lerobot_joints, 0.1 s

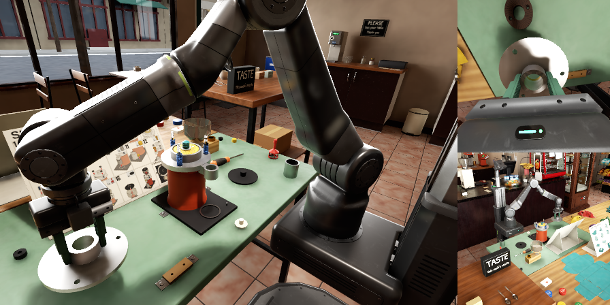R joints -65 48 70 0 62 70, 364 503 137, 0 1 -100, -9 -100 -1, 51. Torso joints 407. Base. Camera -53 606 515, 56 -71 -43, -77 -64 5
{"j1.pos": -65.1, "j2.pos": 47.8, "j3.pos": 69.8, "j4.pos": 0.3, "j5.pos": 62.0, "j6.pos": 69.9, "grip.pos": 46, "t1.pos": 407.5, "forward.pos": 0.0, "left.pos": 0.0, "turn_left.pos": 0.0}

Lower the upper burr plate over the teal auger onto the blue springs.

{"j1.pos": -62.1, "j2.pos": 41.9, "j3.pos": 73.8, "j4.pos": 0.1, "j5.pos": 64.3, "j6.pos": 70.2, "grip.pos": 37, "t1.pos": 407.6, "forward.pos": -0.2, "left.pos": -0.1, "turn_left.pos": 0.0}
